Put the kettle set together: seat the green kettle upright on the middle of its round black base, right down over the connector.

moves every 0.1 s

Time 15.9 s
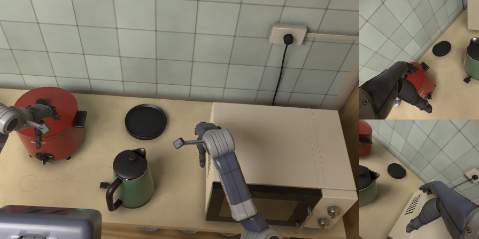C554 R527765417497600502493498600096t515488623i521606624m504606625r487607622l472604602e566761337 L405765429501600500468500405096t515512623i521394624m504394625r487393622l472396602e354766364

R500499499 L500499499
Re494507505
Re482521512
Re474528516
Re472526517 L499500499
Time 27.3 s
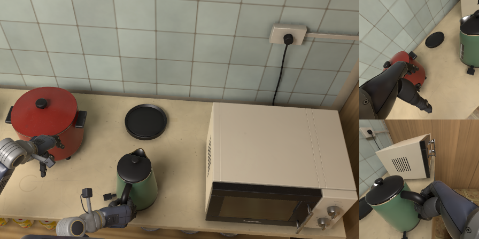C554 R469811391512564576599500484000t514539624i521550625m504551624r487563621l471552610e464832308 L404793419501600500468500405096t515512623i521394624m504394625r487393622l472396602e349795363

R531501498505505500500r500499500
R532501500504505500500i499498499r500498500
R532501502505505500500
R532502505505505500500l503496499
R531502507505504500500t503514495r500498499
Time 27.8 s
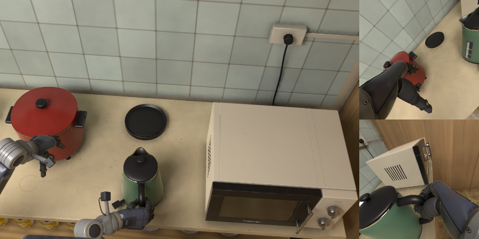C554 R484810391519558579597499477000t514538624i520550624m504551624r487562622l472556611e473836308 L404793419501600500468500405096t515512623i521394624m504394625r487393622l472396602e349795363

R531502509505504501500i500499500
R530502511505505501500
R529502513505505500500t503514496l501494498e506502502
R528503516506505500500r500499500l500493498
R526503517506505501500
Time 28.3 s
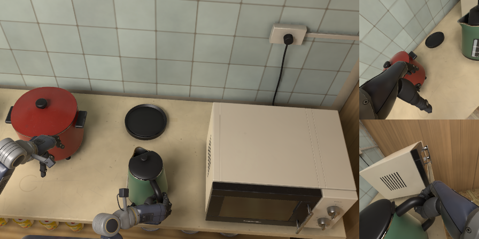C554 R499810396527552581595498470000t514538624i521550625m504550624r487561622l474559611e478838309 L404793419501600500468500405096t515512623i521394624m504394625r487393622l472396602e349795363

R525503519505505501500i500499500l499492498
R523503522505504501500
R520503522506504501500t504513496i501500500r500498499l497491498
R518503521505504501500i500500499
R515503518504503501500l496490497
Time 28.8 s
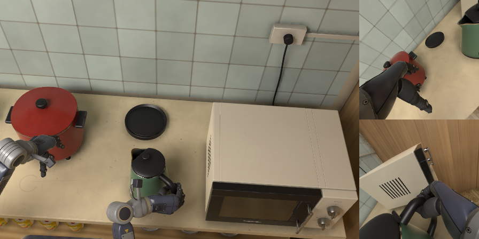C554 R510810405534547582593497463000t514538624i521550625m504550624r487560621l475561611e477838314 L404793419501600500468500405096t515512623i521394624m504394625r487393622l472396602e349796363

R511503515504502502500t502513496i499495498l498490498
R507502511
R503502506503501503500l497491498
R500502503l497490497
hold
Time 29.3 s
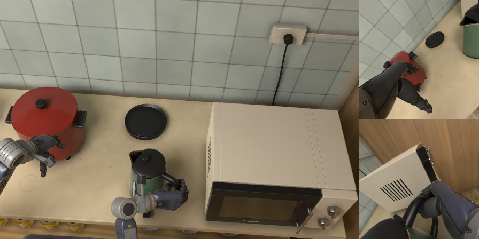C554 R514811409536544582592498461000t513539623i520549624m504550624r487559621l476562611e476837316 L404793419501600500468500405096t515512623i521394624m504394625r487393622l472396602e349796363

Rl496491498
R501500499500500500500
hold
Rl497492498
hold
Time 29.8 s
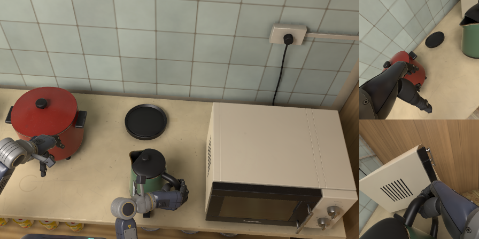C554 R514810409536544582592496461000t513539623i520549624m504550624r487559621l476562611e477837316 L404793419501600500468500405096t515512623i521394624m504394625r487393622l472396602e349796363

R501500499500500500500
Rl497493498
Ri500496498
hold
Rt502509498i500497499l499496499
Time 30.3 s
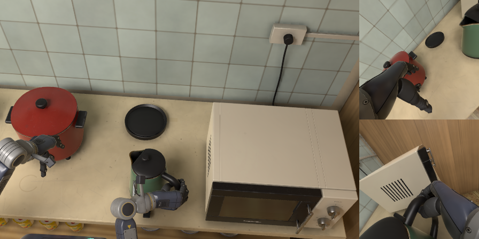C554 R513810409537544582592495462000t513540623i521549624m504550624r487559621l476562610e477837316 L404793419501600500468500405096t515512623i521394624m504394625r487393622l472396602e349795363

Rt501502499i500499500l500499500
Rt500499500i500501500m500501500r500501500l500501500
Rt500498500i500502500m500503500r500503500l500502500
Rt500497500i500504500m500504500r500504500l500502500
Rt500496500i500506500m500506500r500505500l501503500
